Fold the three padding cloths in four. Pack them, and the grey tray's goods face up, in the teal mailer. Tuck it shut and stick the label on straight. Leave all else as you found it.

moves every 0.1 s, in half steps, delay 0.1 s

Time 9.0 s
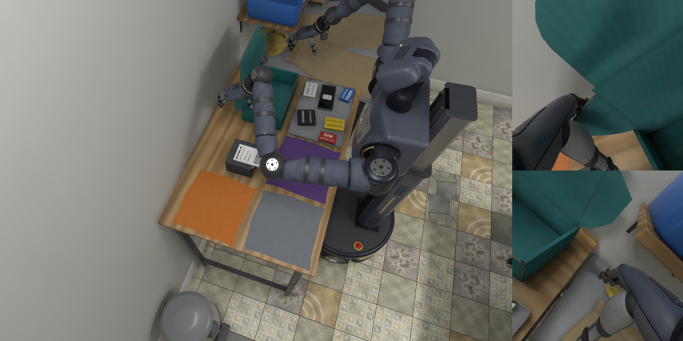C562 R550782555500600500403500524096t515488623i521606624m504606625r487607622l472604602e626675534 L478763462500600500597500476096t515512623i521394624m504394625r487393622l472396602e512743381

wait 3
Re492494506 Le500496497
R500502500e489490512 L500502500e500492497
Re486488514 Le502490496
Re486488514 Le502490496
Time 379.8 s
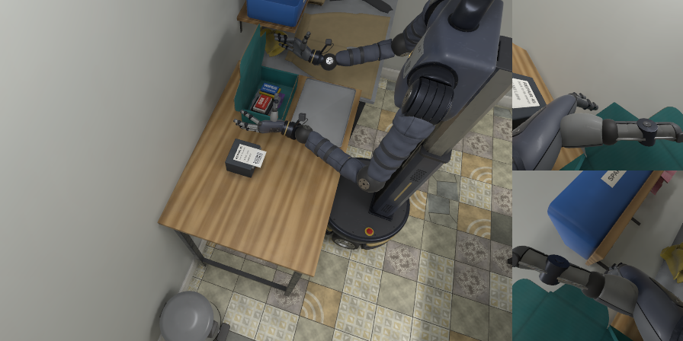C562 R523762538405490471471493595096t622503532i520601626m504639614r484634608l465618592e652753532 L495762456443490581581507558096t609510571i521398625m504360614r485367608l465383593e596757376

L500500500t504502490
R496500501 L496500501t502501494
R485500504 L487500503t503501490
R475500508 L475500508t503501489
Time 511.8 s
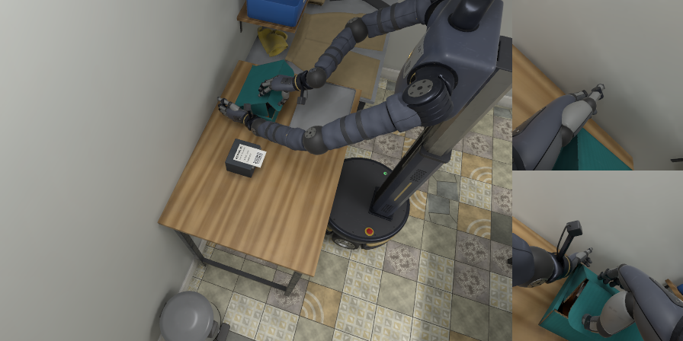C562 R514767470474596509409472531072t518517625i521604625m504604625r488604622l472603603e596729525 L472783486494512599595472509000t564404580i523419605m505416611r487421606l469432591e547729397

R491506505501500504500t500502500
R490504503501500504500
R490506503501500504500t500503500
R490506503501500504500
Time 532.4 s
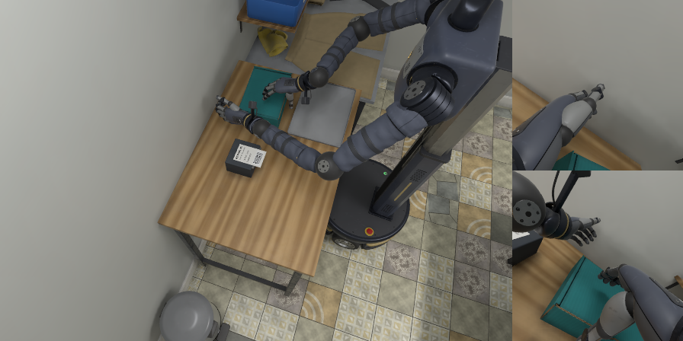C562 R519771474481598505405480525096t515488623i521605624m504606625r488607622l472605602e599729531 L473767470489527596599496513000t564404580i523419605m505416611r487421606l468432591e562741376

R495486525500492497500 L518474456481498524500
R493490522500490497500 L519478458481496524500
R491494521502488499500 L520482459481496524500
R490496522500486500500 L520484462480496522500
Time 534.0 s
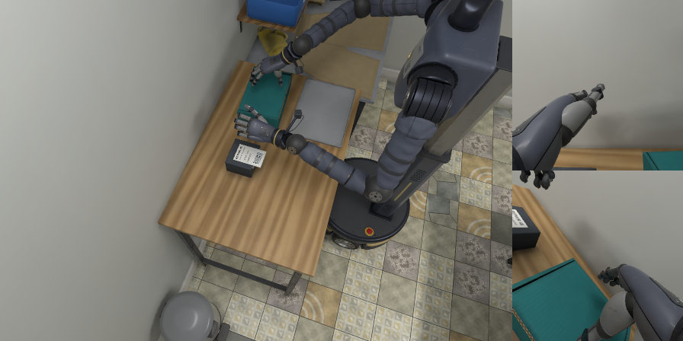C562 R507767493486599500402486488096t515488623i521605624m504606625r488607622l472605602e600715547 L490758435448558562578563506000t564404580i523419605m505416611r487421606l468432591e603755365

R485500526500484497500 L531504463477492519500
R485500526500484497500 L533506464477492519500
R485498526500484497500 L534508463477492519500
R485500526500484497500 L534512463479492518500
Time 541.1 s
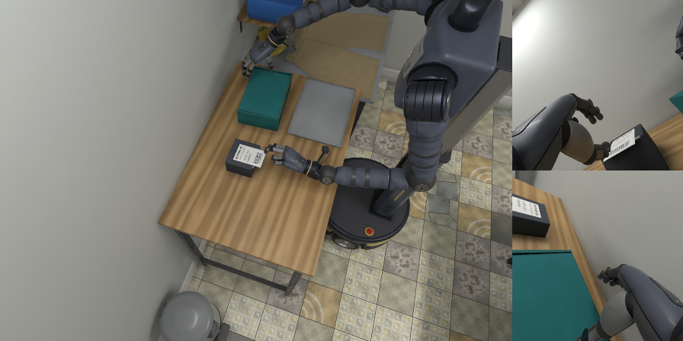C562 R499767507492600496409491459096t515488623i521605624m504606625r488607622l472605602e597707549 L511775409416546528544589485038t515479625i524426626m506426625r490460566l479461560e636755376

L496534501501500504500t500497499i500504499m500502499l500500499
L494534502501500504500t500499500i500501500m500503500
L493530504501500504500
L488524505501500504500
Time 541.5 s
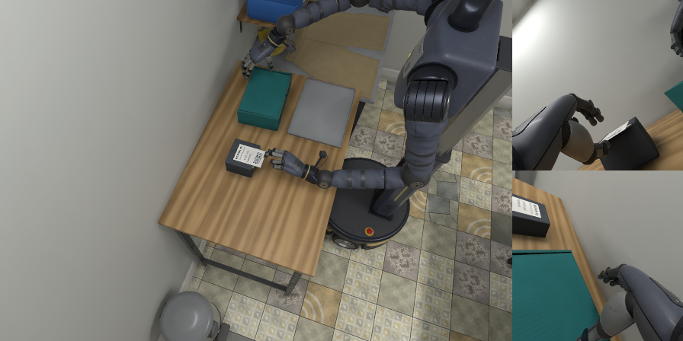C562 R499767507492600496409491459096t515488623i521605624m504606625r488607622l472605602e597707549 L510782409414543529541590486034t515477624i524429626m506429625r490460566l478461559e633757380

L478518505
L471514509
L471508509
L477504507
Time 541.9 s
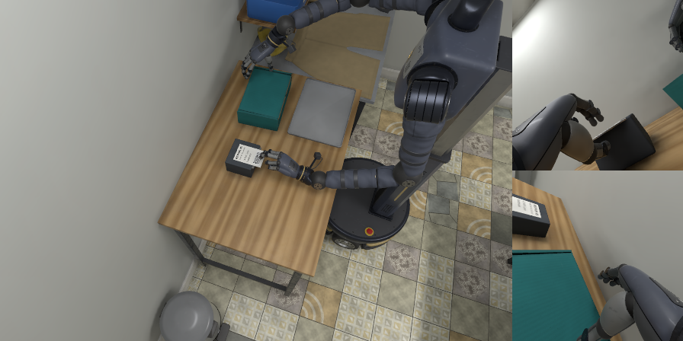C562 R499767507492600496409491459096t515488623i521605624m504606625r488607622l472605602e597707549 L504785411414542529540591486034t515478625i524429626m506429625r490460566l478461559e627758382

L484500506
L488500505
hold
hold
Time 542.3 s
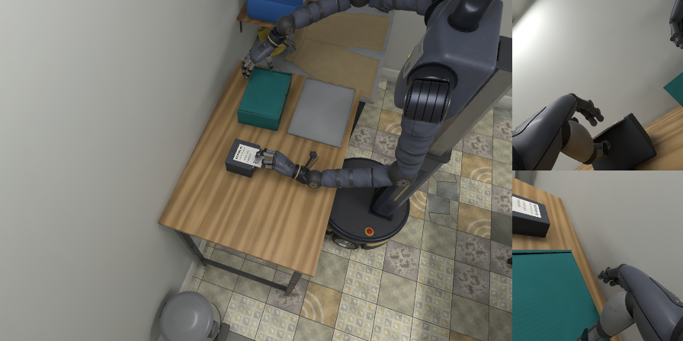C562 R499767507492600496409491459096t515488623i521605624m504606625r488607622l472605602e597707549 L502786412414542529540591486034t515478625i524429626m506429625r490460566l478461559e624759382

hold
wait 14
Lt500496500i500505500m500504500
Lt500495500i500506500m500505500
Lt500494500i500506500m500505500
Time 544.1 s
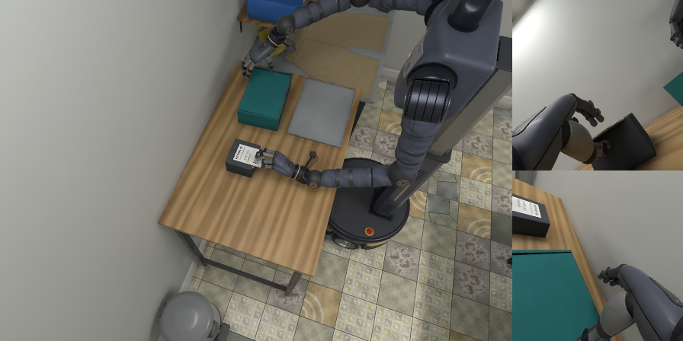C562 R499767507492600496409491459096t515488623i521605624m504606625r488607622l472605602e597707549 L502786412414542529540591486026t515474625i524434626m506433625r490460566l478461559e624759382

L500502500t500495500i500507500m500505500
Lt500495500i500506500m500505500
L500500500t500495500i500507500m500505500
Lt500495500i500507500m500505500
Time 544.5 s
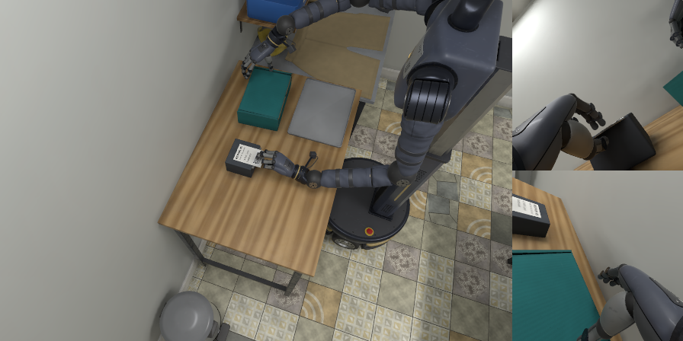C562 R499767507492600496409491459096t515488623i521605624m504606625r488607622l472605602e597707549 L502786412414542529540591486014t515469625i524441626m506438626r490460566l478461559e624759383

Lt500495500i500507500m500505500
Lt500495500i500507500m500505500
Lt500495500i500505499m500506500
Lt500494500i500502499m500506500
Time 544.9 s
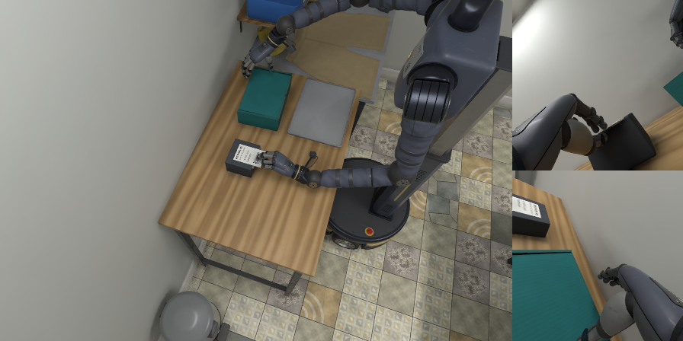C562 R499767507492600496409491459096t515488623i521605624m504606625r488607622l472605602e597707549 L502786412414542529540591486002t515463625i524447626m506445626r490460566l478461559e624759382

Lt500497499i499504499m500501499
Lt500494497i498507498m500501498r500500499
Lt501490496i497509497m500503497r500500497l501500497
Lt501489496i497509497m500504498
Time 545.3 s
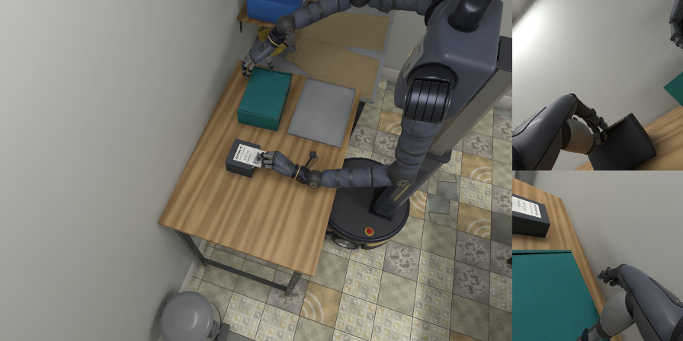C562 R499767507492600496409491459096t515488623i521605624m504606625r488607622l472605602e597707549 L502786412414542529540591486000t515461624i524447626m506447624r490460565l479461558e624759383

Lr500500497
Lr500500497l501499498
Ll501499498
Lr500500497l500500498
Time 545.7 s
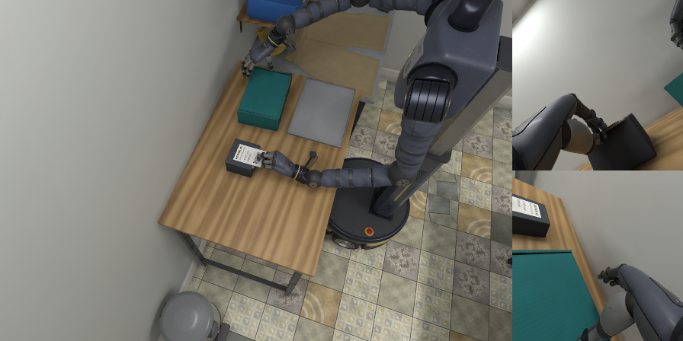C562 R499767507492600496409491459096t515488623i521605624m504606625r488607622l472605602e597707549 L502785412414542529540591487000t515461624i523448626m506447624r490460561l479460555e624759383

Ll500500498
Lr500499497l500500498
hold
Lr500499498l500499498
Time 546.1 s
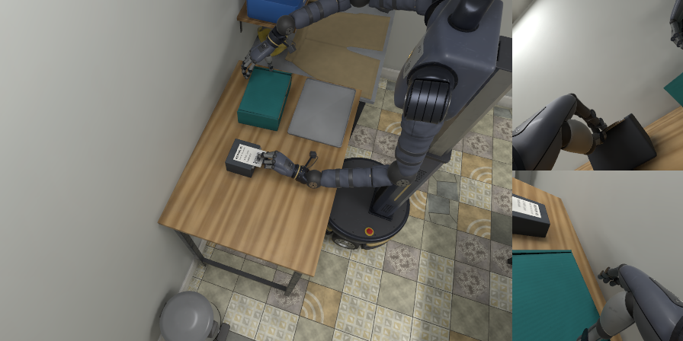C562 R499767507492600496409491459096t515488623i521605624m504606625r488607622l472605602e597707549 L502785412414542529540591487000t515461624i523448626m506447624r490459558l479460552e624759383

hold
hold
Lr500499499l500499499
hold
hold
Lr499498499
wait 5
L500500500
L500494500
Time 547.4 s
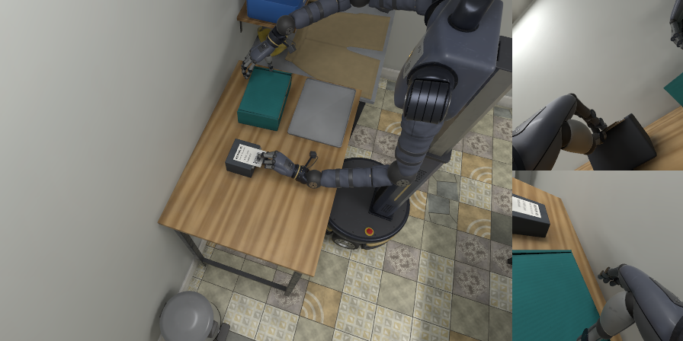C562 R499767507492600496409491459096t515488623i521605624m504606625r488607622l472605602e597707549 L502785412414542529540591487000t515460624i523448626m506447624r490457556l478458551e624759382

L500492500
L500490500
L499486498i499508497m500501500
L500486500
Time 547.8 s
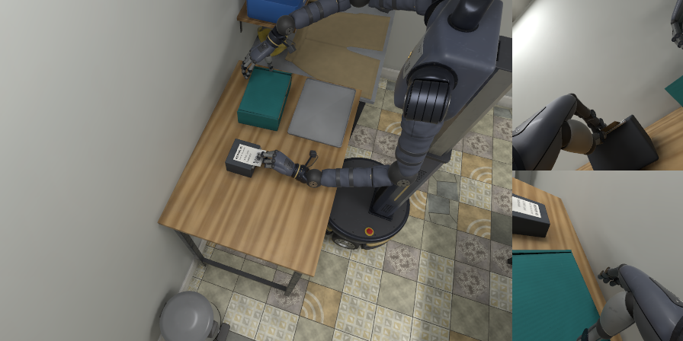C562 R499767507492600496409491459096t515488623i521605624m504606625r488607622l472605602e597707549 L501783412414542529540591486000t515460624i523449626m506448624r490457556l478458551e625759382

L500486500
L498486501i498506498m499504498
L497488500
L497490500
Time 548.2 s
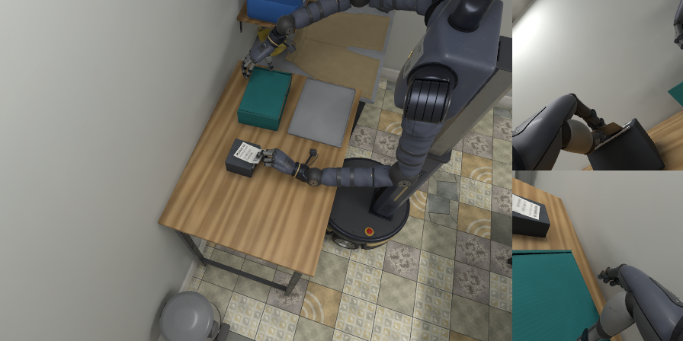C562 R499767507492600496409491459096t515488623i521605624m504606625r488607622l472605602e597707549 L501781412414542529540591486000t515460624i524450626m506446625r490457556l478458551e625759381

L498488501
L498488501
L498492501
hold
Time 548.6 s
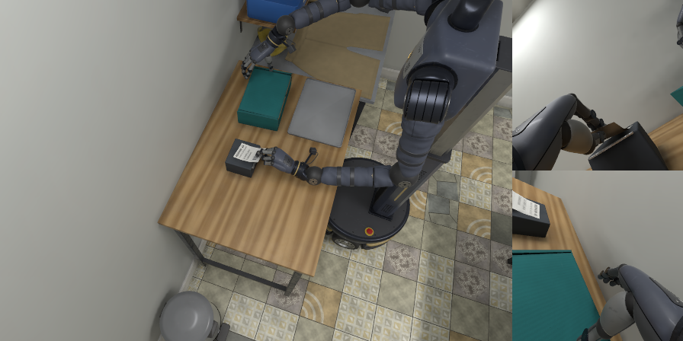C562 R499767507492600496409491459096t515488623i521605624m504606625r488607622l472605602e597707549 L501779412414542529540591486000t515460624i524450626m506447625r490457556l478458551e625758381

hold
L499498498
hold
hold
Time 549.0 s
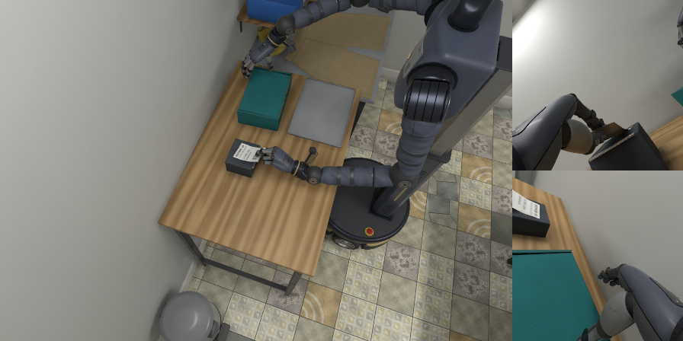C562 R499767507492600496409491459096t515488623i521605624m504606625r488607622l472605602e597707549 L501778412414542529540591486000t515460624i524450626m506447625r490457556l478458551e625758381

hold
hold
hold
hold
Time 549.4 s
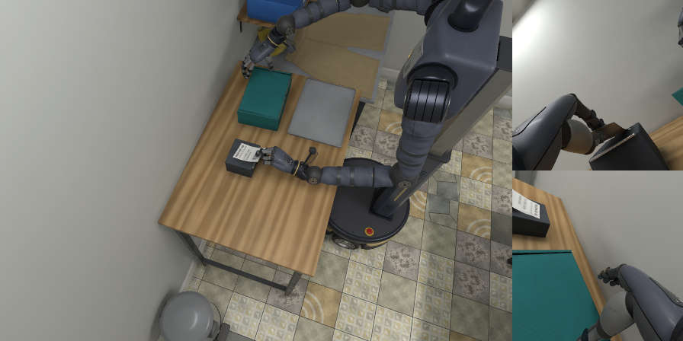C562 R499767507492600496409491459096t515488623i521605624m504606625r488607622l472605602e597707549 L501778412414542529540591486000t515460624i524450626m506447625r490457556l478458551e625758381

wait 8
Lt503492497
hold
hold
hold
hold
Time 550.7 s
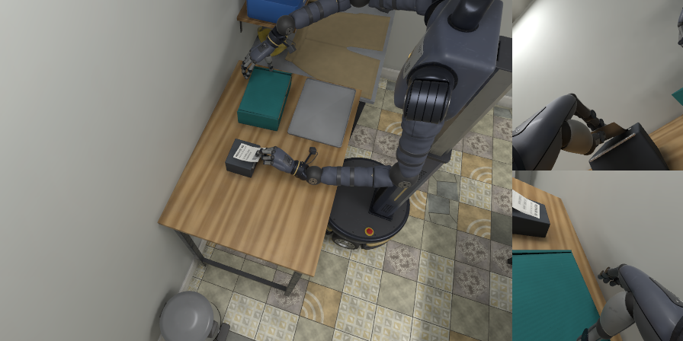C562 R499767507492600496409491459096t515488623i521605624m504606625r488607622l472605602e597707549 L501778412414542529540591486000t515460624i524450626m506447625r490457556l478458551e625758381

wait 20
Le496496480
Le490492461
Le488492455
Le487492456
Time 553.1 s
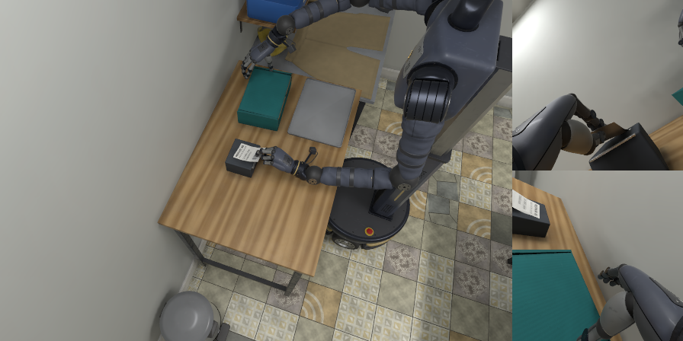C562 R499767507492600496409491459096t515488623i521605624m504606625r488607622l472605602e597707549 L501778412414542529540591486000t515460624i524450626m506447625r490457556l478458551e624757374

Le485490458
Le484488459
Le481488459
Le478486456
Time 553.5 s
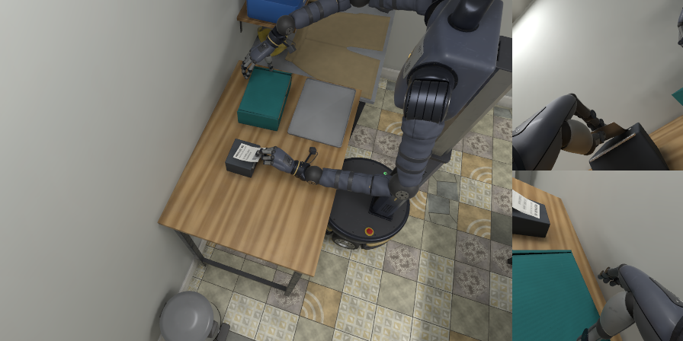C562 R499767507492600496409491459096t515488623i521605624m504606625r488607622l472605602e597706549 L501778412414542529540591486000t515460624i524450626m506447625r490457556l478458551e620755365

Le475484455
Le471482456
Le468480456
Le464478457
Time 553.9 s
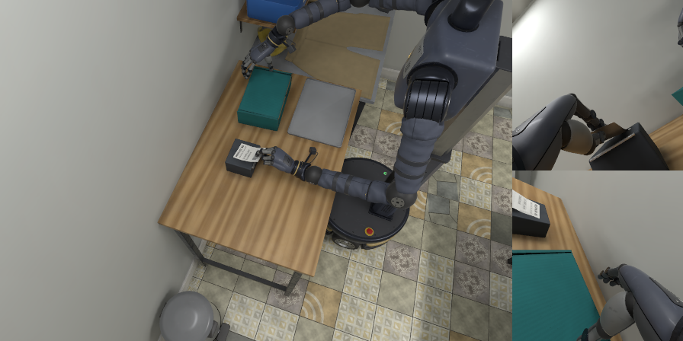C562 R499767507492600496409491459096t515488623i521605624m504606625r488607622l472605602e597706549 L501778412414542529540591486000t515460624i524450626m506447625r490457556l478458551e614751356

L500500503e458476457
L500496500e467478465
L500486500e488488479
L500472500
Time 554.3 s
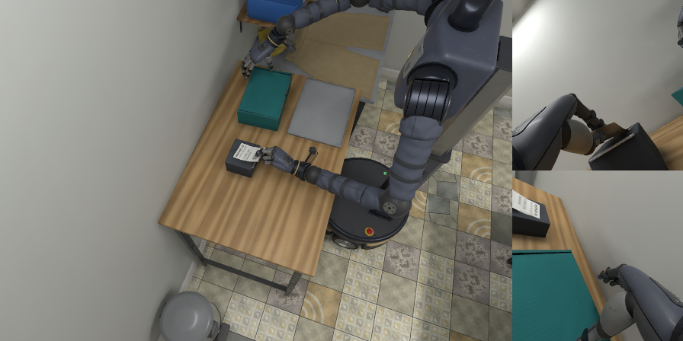C562 R499767507492600496409491459096t515488623i521605624m504606625r488607622l472605602e597707549 L500778412414542529540591486000t515460624i524450626m506447625r490457556l478458551e608747349

L500460500
L501452504
L502446512501498502500
L504446526501498504500
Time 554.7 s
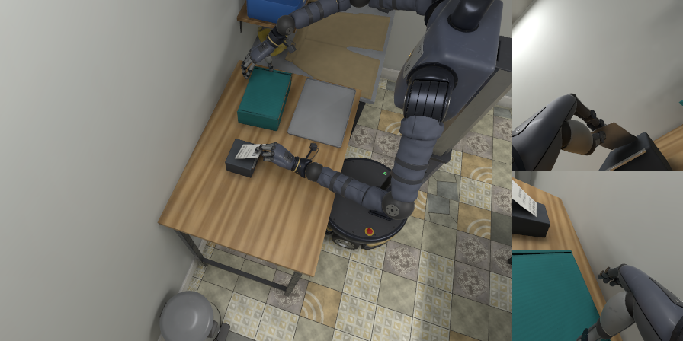C562 R499767507492600496409491459096t515488623i521605624m504606625r488607622l472605602e597707549 L501769413414542529540591486000t515460624i524450626m506447625r490457556l478458551e611747348

L508454540501498504500
R500500500 L510468549501496504500
L511480551
L513490555503498503500
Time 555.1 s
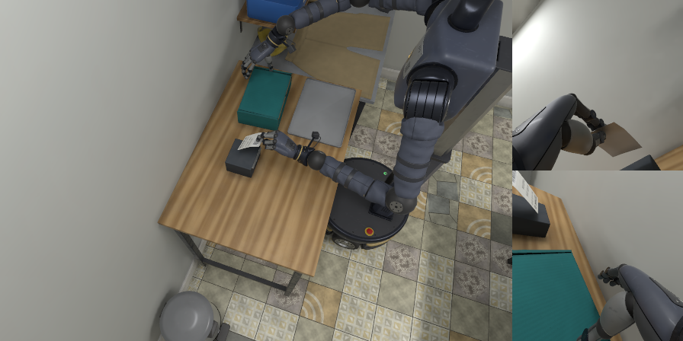C562 R499767507492600496409491459096t515488623i521605624m504606625r488607622l472605602e597707549 L503760423412540527538592488000t515460624i524450626m506447625r490457556l478458551e616752358

L512494561503498503500
L512496563501498504500e501520551
L513498565500498503500e500516550
L513498565
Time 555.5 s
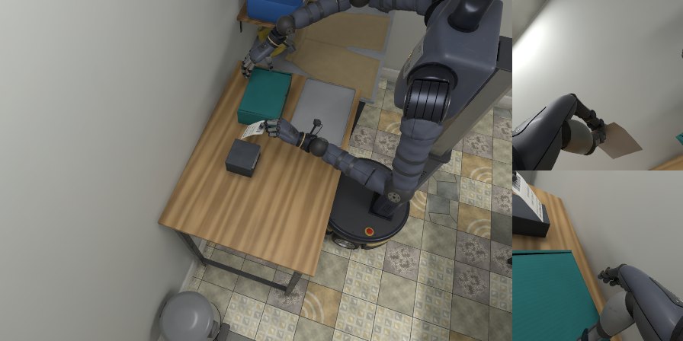C562 R499767507492600496409491459096t515488623i521605624m504606625r488607622l472605602e597707549 L505759436411537526536593490000t515460624i524450626m506447625r490457556l478458551e617756369

L512498563501498502500
L513500562e487510534
L515502561501498502500e470506517
L514502559500498503500e463504513
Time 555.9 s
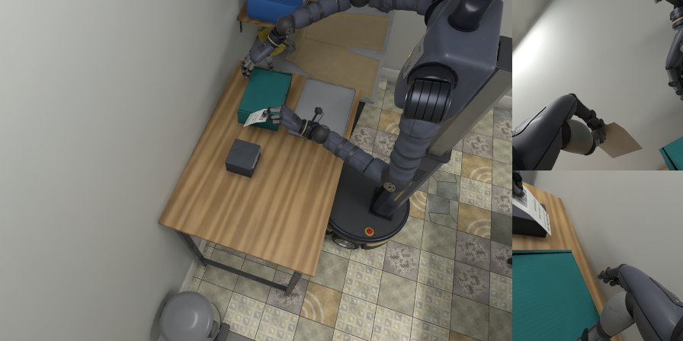C562 R499767507492600496409491459096t515488623i521605624m504606625r488607622l472605602e597707549 L508759448410536525535593491000t515460624i524450626m506447625r490457556l478458551e615759377

L511504559e462504517
L511504556501500502500e463502518
L511504551501500502500e474502525
L511504541e488504526
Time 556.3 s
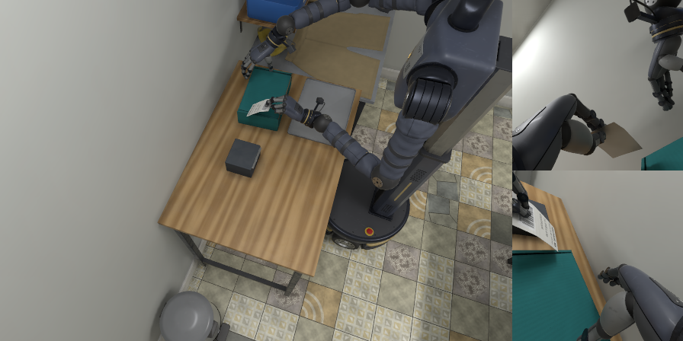C562 R499767507492600496409491459096t515488623i521605624m504606625r488607622l472605602e597706549 L510759460409534524533594491000t515460624i524450626m506447625r490457556l478458551e607759381

L507502530500498500500e497504524
L506502519
hold
hold
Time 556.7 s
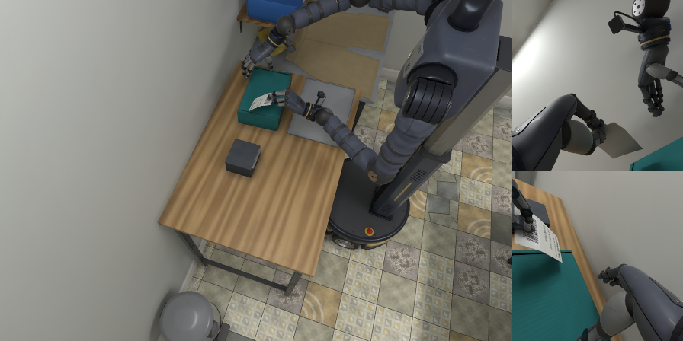C562 R499767507492600496409491459096t515488623i521605624m504606625r488607622l472605602e597707549 L512760466409534523533594492000t515460624i524450626m506447625r490457556l478458551e607760385

hold
Lt504492498m500504498
hold
hold
hold
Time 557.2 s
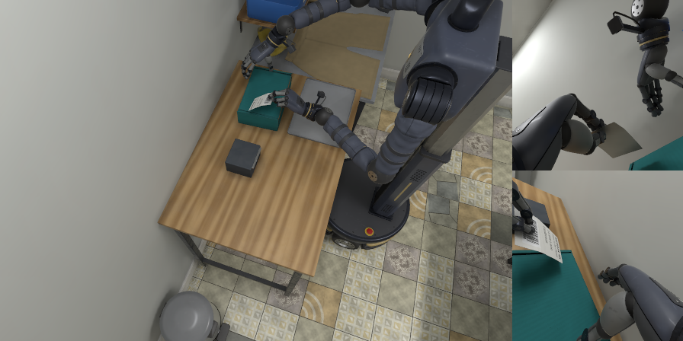C562 R499767507492600496409491459096t515488623i521605624m504606625r488607622l472605602e597707549 L512760466409534523533594492000t515460624i524450626m506447625r490457556l478458551e607760385

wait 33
Rt500513501i500487501m500492500r500491500l500494503 L501500504
R500498500500498500500t500516501i500483501m500488500r500488500l500491505 L499500508
R497498500t500514501i500486501m500488500r500488500 L500500513503498500500t503491497i499504498
Rt500512500i500487500m500488500r500488500l500494503 L500500518
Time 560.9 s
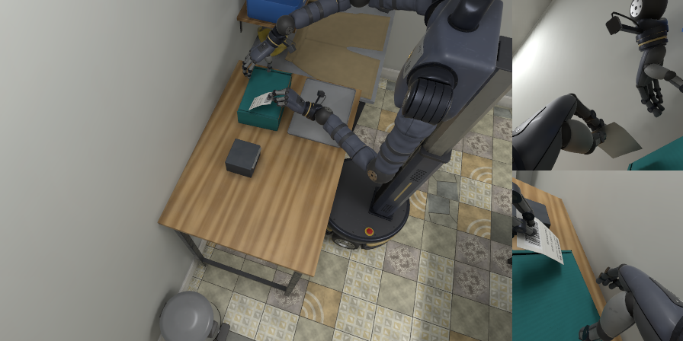C562 R499767507492600496409491459075t515503624i521590625m504595625r488595622l472597606e597706549 L512760468409534523533594493000t515460624i524450625m506447625r490457556l478458551e607760387

R496498498t500513500i500487500m500488500r500488500l501490503 L501502523504498499500
R496496498t500513500i500488500m500488500r500488500l501489502 L501502526504498499500
R496496498t500511500i500488500m500488500r500488500l500489501 L501502526504498499500
R497496500t500509500i500488500m500488500r500488500l500488500 L501502526504498499500
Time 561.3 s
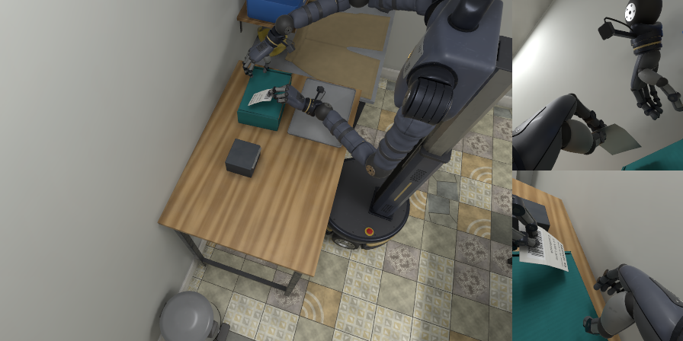C562 R498766507492600496409491459041t515519625i521572625m504578625r488578622l473582609e596706548 L512760474409534522534594497000t515461624i524451625m506447625r490457556l478458551e606760392

R497496500498498501500t500509500i500488500m500488500r500488500l500488500 L501504526504496499500
R497496500t500509500i500495500m500488500r500488500l500488500 L501504526504496499500
R497498500t500510500i500494500m500488500r500489500l500488500 L499504524504498499500
R496498498t500503499i500496499m500499499l500491500 L501502526504498499500
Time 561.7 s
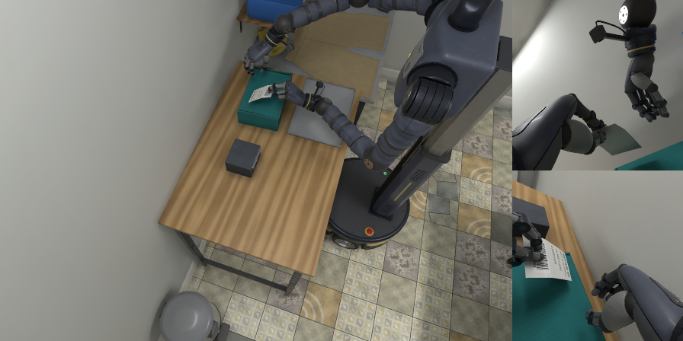C562 R497765507491600495410490458018t515530625i521562626m504563626r488563622l473566609e596706548 L512761479408534521535594500000t515461624i524451625m506447625r490457556l478458551e606760399

R496498498t501513496i500490497m500497498 L501504526e488496523
Rt500501500i500499500m500499500 L501504526502498499500e483496520
R497498500t501509498i500496499m500495500 L499504524503498497500e481496518
R496498498t502515495i499493498m500494499 L501504526e483496520
